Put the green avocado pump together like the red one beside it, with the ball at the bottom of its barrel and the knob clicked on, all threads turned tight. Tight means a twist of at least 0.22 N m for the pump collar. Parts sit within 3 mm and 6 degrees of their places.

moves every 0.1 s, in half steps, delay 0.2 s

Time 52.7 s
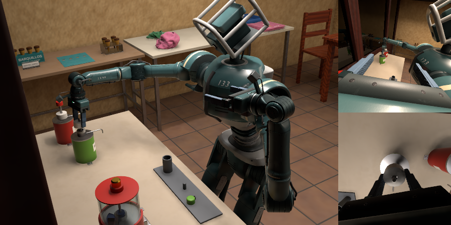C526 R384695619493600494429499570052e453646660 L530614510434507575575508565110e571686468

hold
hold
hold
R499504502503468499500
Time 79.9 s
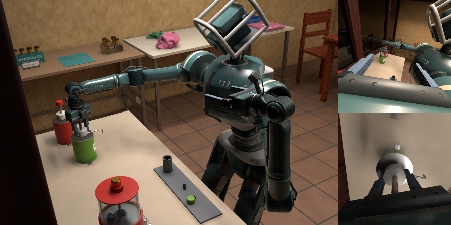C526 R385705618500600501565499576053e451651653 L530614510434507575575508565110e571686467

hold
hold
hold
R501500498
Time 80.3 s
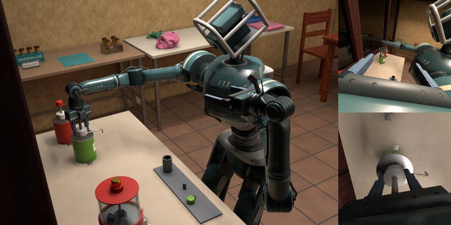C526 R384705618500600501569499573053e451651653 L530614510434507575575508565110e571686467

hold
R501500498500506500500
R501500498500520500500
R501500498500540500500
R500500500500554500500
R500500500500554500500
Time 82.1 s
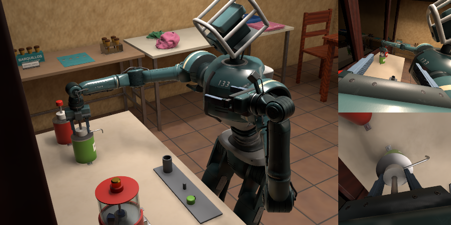C526 R384705618500600501596500529057e451652653 L530614510434507575575508565110e571686467

hold
hold
hold
R500474500
R501448498500500500483
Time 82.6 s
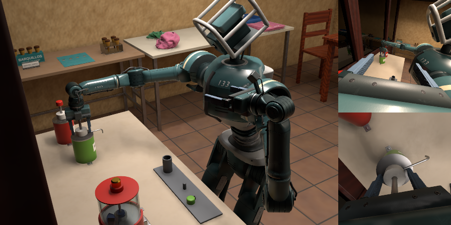C526 R384705618500600501596500528066e451652653 L530614510434507575575508565110e571686467

R508434494500496500500
R521434486502488501500
R541454472504476501500
R561476457504466499500
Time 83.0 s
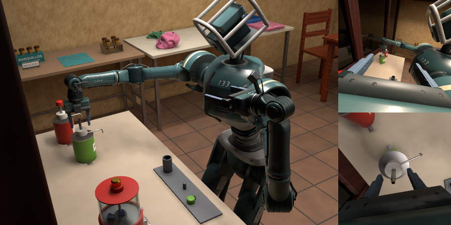C526 R386694617500600501595500530066e451648653 L530614510434507575575508565110e571686467

R577494447504458499500
R585504442504454501500
R585508440504452501500
R585510440504450501500
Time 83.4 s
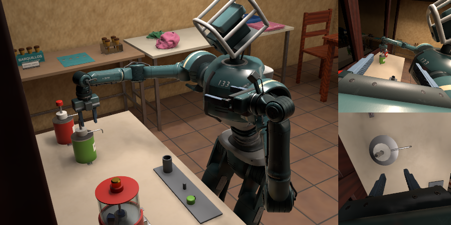C526 R398689609499600504586499551049e452647658 L530614510434507575575508565110e571686467

R584512437503450503500
R584514437503450503500
R586516438501450503500
R583518439501450503500
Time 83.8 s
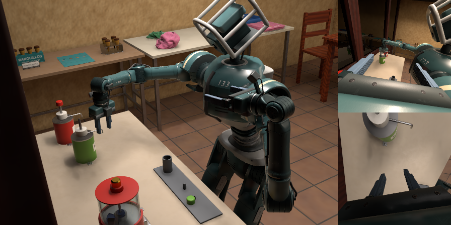C526 R419691594494600505557499582049e453650659 L530614510434507575575508565110e571686467

R583522439501450504500
R583524439501450504500
R582524439501450504500
R582524437501448504500
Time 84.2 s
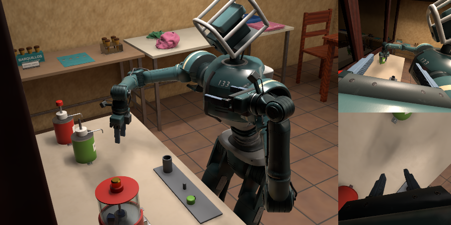C526 R438696580489599503521500598049e452653654 L530614510434507575575508565110e571686467

R583528439501448504500
R583530439499448504500e494514441
R582530439498448506500
R582532439498448506500
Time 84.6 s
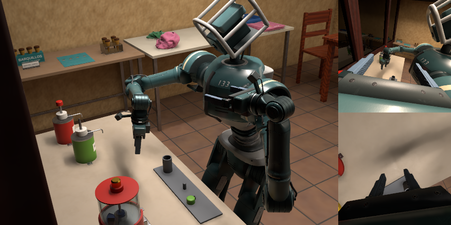C526 R457702567485599498481499598049e450657642 L530614510434507575575508565110e571685467

R582536439497446503500
R581538441497446503500
R581538441497448503500
R581540441495448503500
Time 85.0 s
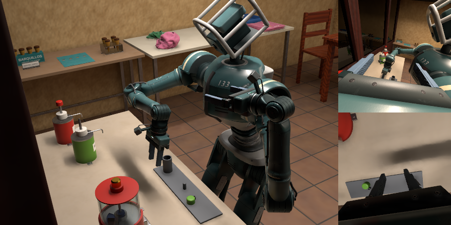C526 R476709553484598490443499582049e450662628 L530614510434507575575508565110e571685467

R579542440494446504500
R578544442494446504500
R575542445495448503500
R567538451496454501500
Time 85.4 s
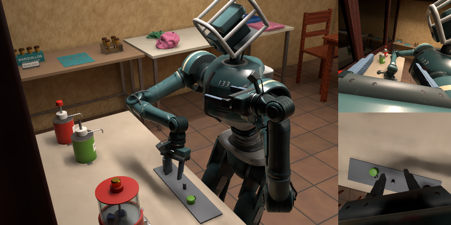C526 R494718540487597480414499552049e454667612 L530614510434508575575508565110e571685467

R551530462496466501500
R535522476496476499500
R519510487498488499500
hold
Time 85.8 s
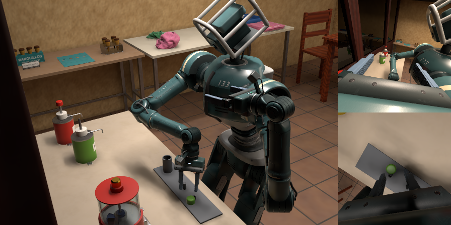C526 R507726531493596474403499523049e460671601 L530614510434508575575508565110e571685467

hold
hold
hold
R499514497
R499528496
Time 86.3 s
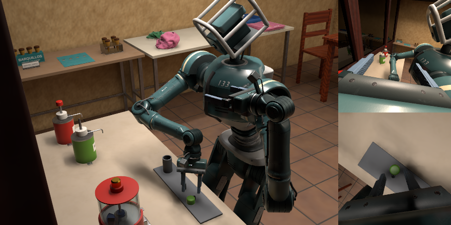C526 R509727530494596474402499520049e461671599 L530614510434507575575508565110e571686467

R500532494
R499530491
R498526493
R499520496
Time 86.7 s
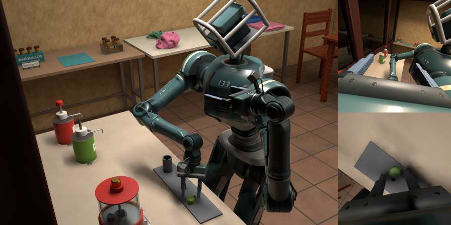C526 R508732528494596474402499520049e462673600 L530614510434507575575508565110e571686467

R499512497
hold
hold
R500500500500500500475
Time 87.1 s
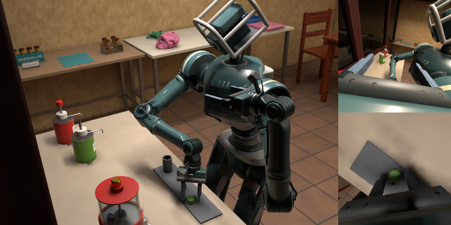C526 R508736527494596474402499520049e463675599 L530614510434507575575508565110e571686467

hold
hold
hold
hold
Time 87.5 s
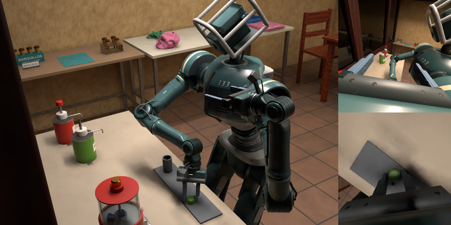C526 R508736527494596474402499520033e463675599 L530614510434507575575508565110e571686467

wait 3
R499474504
R494450511500502500500
R477442526500508500500
R457442540500514500500e465466541
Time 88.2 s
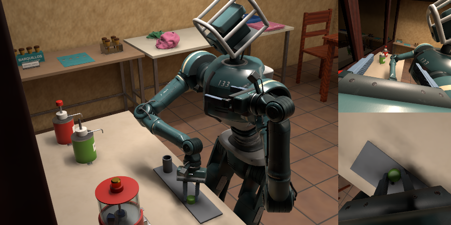C526 R508734528494596473402500520033e463674599 L530614510434507575575508565110e571686467

R439446551500518500500e461464559
R430450559500522500500e463466572
R426452564500522500500
R426454564502522501500
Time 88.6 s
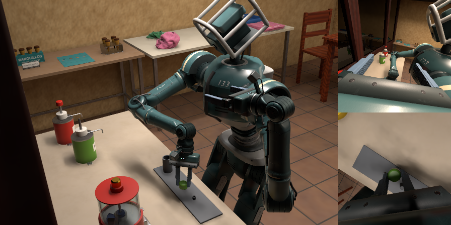C526 R499721536492596474404500529033e456668608 L530614510434507575575508565110e571686468

R427456562503524499500
R424456563500524500500
R423458565500522500500
R424460563500522500500
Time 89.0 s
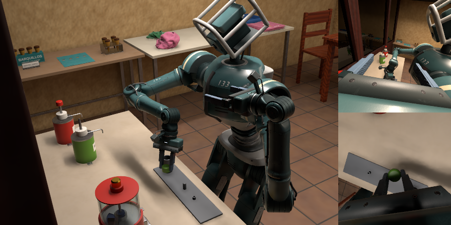C526 R483711550488596476411500546033e450660627 L530614510434507575575508565110e571686467

R422462563500524500500
R422464565502524501500e511462582
R421466566502524501500
R421466566500524500500
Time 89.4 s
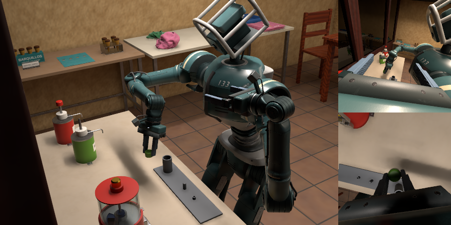C526 R466702564484596478421500561033e450653647 L530614510434507575575508565110e571686467

R419468566500524500500
R419470566500524500500
R419472566500524500500
R417474565502524501500
